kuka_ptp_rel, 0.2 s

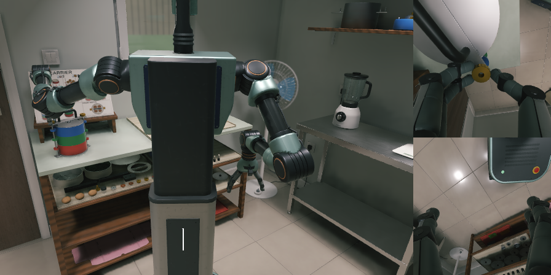R joints -50 17 139 11 -87 -77, 162 -267 794, 0 0 -100, 0 100 0, 126, tips 0 -75 146, 12 74 147, -12 74 147. L joints 34 57 62 47 -106 -9, 467 653 994, 0 0 -100, -97 -26 0, 23, tips 0 21 145, 12 -20 146, -12 -19 147. Torso joints 742. Base. Camera -888 -12 1465, 92 -7 -38, -6 -100 3

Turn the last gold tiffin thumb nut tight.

R: PTP_REL {A1 0.01, A2 -0.05, A3 0.00, A4 -0.03, A5 -0.03, A6 -0.04}
L: PTP_REL {A1 0.03, A2 -0.01, A3 0.04, A4 0.01, A5 -0.13, A6 6.78}
L: GRIP(23.2)
